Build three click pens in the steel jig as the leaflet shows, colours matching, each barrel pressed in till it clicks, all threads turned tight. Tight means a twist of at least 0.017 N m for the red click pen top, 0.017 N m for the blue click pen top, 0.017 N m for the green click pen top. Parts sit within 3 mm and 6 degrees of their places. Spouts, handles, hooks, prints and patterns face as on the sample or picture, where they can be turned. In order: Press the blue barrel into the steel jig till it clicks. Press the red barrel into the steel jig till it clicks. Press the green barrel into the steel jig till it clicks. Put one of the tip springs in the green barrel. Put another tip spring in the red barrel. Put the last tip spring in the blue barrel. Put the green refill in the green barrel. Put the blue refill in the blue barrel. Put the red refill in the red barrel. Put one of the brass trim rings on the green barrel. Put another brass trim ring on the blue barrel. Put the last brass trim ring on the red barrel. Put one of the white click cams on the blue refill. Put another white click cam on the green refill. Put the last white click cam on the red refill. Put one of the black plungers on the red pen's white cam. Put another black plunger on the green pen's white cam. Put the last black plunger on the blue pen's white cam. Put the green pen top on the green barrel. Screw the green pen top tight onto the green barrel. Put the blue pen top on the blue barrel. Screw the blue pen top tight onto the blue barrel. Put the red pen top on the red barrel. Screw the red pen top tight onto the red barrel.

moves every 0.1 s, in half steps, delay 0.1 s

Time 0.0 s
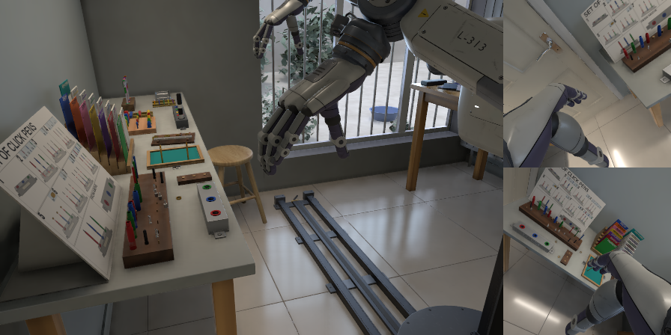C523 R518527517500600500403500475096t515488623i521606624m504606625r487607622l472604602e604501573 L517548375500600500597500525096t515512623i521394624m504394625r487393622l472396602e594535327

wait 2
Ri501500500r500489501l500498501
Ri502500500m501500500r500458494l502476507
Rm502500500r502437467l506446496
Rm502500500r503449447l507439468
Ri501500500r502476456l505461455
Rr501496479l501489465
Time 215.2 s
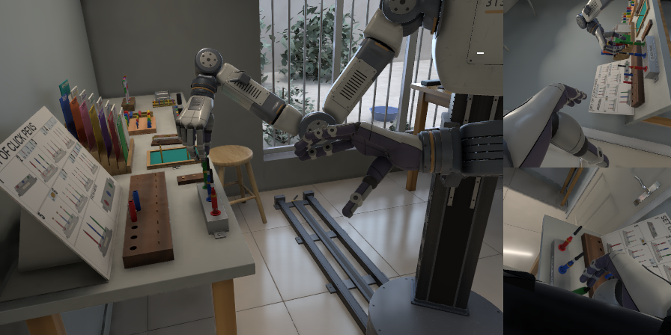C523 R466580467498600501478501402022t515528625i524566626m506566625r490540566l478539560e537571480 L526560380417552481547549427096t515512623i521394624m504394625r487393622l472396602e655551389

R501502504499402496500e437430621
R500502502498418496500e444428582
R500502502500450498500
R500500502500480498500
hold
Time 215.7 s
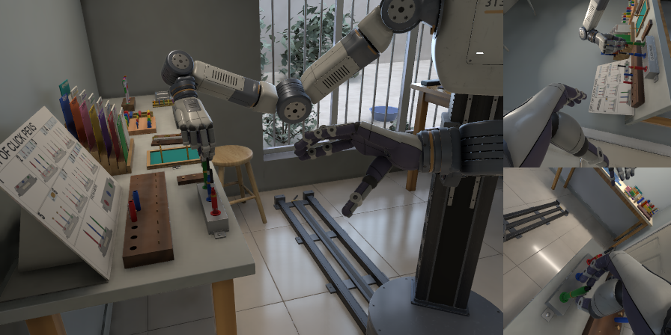C523 R466580467500600501548501412022t515528625i524566626m506566625r490540566l478539560e524557506 L526560381417552481547549427096t515512623i521394624m504394625r487393622l472396602e655551389

hold
hold
Rt500506500i500494500m500495500
hold
Rt500506500i500494500m500495500
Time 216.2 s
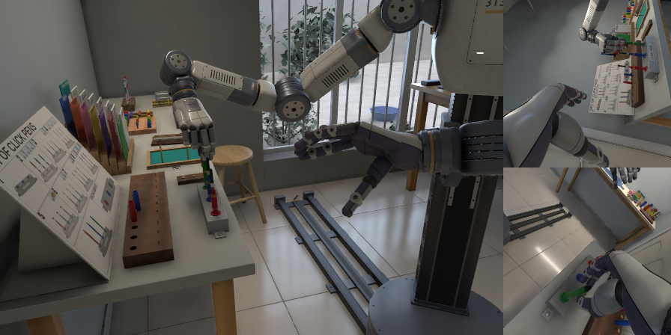C523 R466580467500600500548500412015t515532625i524561626m506562625r490540566l478539560e524557506 L526560381417552481547549427096t515512623i521394624m504394625r487393622l472396602e655551389

Rt500505500i500495500m500495500
Rt500503499i500498499m500499499
Rt501507498i499497499m500498499r500500499l500500498
R500500500500512500500t500502500i500499500m500498500r500499500l501500500e506502515
R500500500500532500500t500503499i500498500m500499500r500500499e518508534
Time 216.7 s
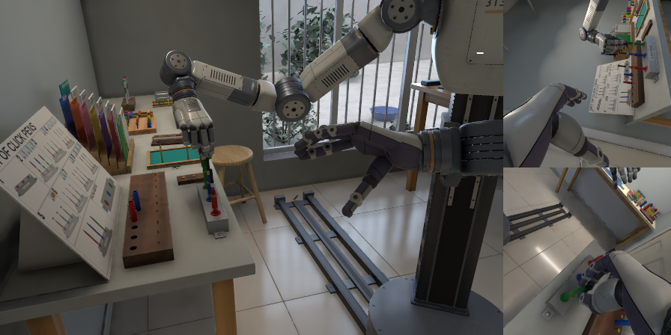C523 R466580467500600500546500411007t515536624i524558626m506559625r490540566l478539559e524557507 L526560381417552481547549427096t515512623i521394624m504394625r487393622l472396602e655551389

R500500502500560502500t500507498i499495499m500497499r500500498l500500499e536516558
R502500500500588500500t501508497i499495498r500500497l500500497e554532560
R502500500500606500500t501506498i499496498r500500497
R502500498498612500500t501507498r500500497l501501497
R502500498500614500500t501508498i499496499m500496499r500500497
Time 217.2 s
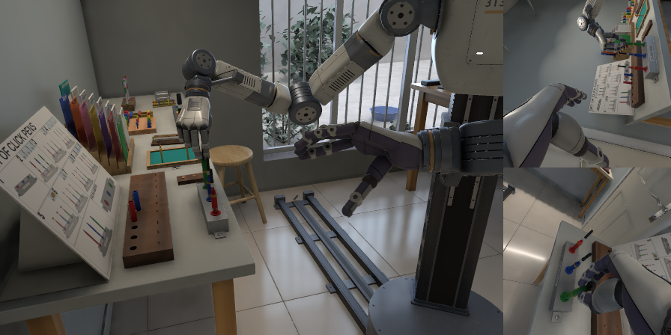C523 R466580467500600500474501403005t515537624i524556625m506558625r490540562l479540556e538566517 L526560381417552481547549427096t515512623i521394624m504394625r487393622l472396602e655551389

R502500498500614500500t501509497m500496498r500500497l501501498
R500500498500612500500t502510497i499495499r500500497l500500498e553546459
R500500498500612502500i499495498l500500498
R499500496500612500500t501509497r500501498l500500498
R499502496502614500500t501508497r500501498l500501498
